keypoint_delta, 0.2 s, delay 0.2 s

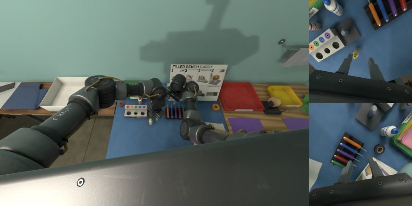R 126 707 443, -5 100 5, -70 -7 71, 44. L 2 707 319, -5 100 5, 70 7 -71, 44. Camera 845, 0 86 51, 100 0 0

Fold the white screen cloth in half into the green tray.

R520500495499500499503499502 L516500500499500498502500501
